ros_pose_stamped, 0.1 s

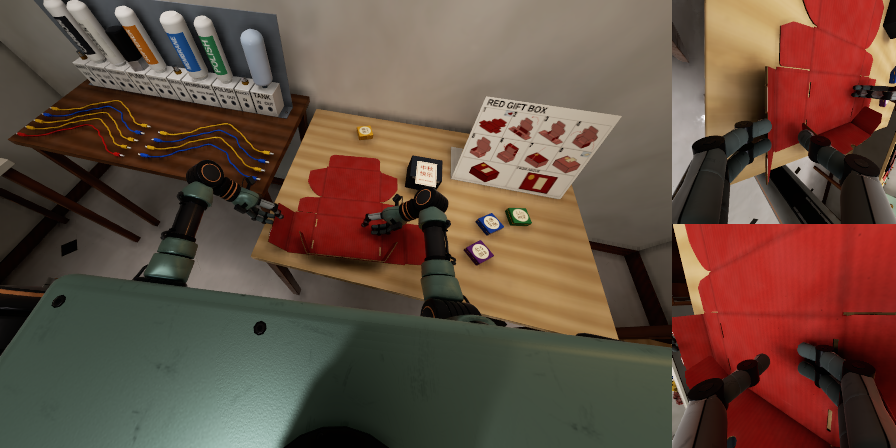R 484 -69 31, 1 61 -79, 0 -79 -61, 30, tips 0 -24 145, 12 23 147, -12 23 147. L 452 257 89, 1 -59 -81, -1 -81 59, 28, tips 0 24 145, 12 -21 146, -12 -21 146. Base. Camera 110 11 739, 46 5 -88, 12 -99 0
right_pose: {position: {x: 0.4839, y: -0.0689, z: 0.0306}, orientation: {x: -0.947, y: 0.001, z: -0.002, w: 0.322}}
right_gripper: {position: 0.0298}
right_thumb: {thumb_x: 0.0000, thumb_y: -0.0241, thumb_z: 0.1452}
right_index: {index_x: 0.0115, index_y: 0.0229, index_z: 0.1469}
right_middle: {middle_x: -0.0115, middle_y: 0.0228, middle_z: 0.1469}
left_pose: {position: {x: 0.4521, y: 0.2572, z: 0.0886}, orientation: {x: 0.951, y: -0.003, z: 0.004, w: 0.309}}
left_gripper: {position: 0.0282}
left_thumb: {thumb_x: 0.0000, thumb_y: 0.0240, thumb_z: 0.1453}
left_index: {index_x: 0.0115, index_y: -0.0214, index_z: 0.1457}
left_middle: {middle_x: -0.0115, middle_y: -0.0213, middle_z: 0.1456}
base: {forward: 0.0000, left: 0.0000, turn_left: 0.000}

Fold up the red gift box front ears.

right_pose: {position: {x: 0.4825, y: -0.0695, z: 0.0167}, orientation: {x: -0.946, y: 0.001, z: 0.001, w: 0.325}}
right_gripper: {position: 0.0540}
right_thumb: {thumb_x: 0.0000, thumb_y: -0.0240, thumb_z: 0.1459}
right_index: {index_x: 0.0115, index_y: 0.0474, index_z: 0.1497}
right_middle: {middle_x: -0.0115, middle_y: 0.0460, middle_z: 0.1504}
left_pose: {position: {x: 0.4528, y: 0.2386, z: 0.0926}, orientation: {x: 0.940, y: -0.001, z: -0.001, w: 0.340}}
left_gripper: {position: 0.0241}
left_thumb: {thumb_x: 0.0000, thumb_y: 0.0236, thumb_z: 0.1459}
left_index: {index_x: 0.0115, index_y: -0.0170, index_z: 0.1453}
left_middle: {middle_x: -0.0115, middle_y: -0.0174, middle_z: 0.1452}
